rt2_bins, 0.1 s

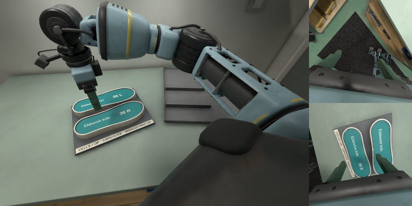R 563 -124 138, -1 0 -100, 97 -26 -1, 90. L 358 480 320, 0 0 -100, 0 -100 0, 110. Base. Head -41 44. Camera 187 -55 422, 54 -48 -69, -66 -75 0

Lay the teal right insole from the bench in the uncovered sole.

0 135 128 139 128 128 128 47 128 128 128 128 128 128 0 128 128 128 128 128
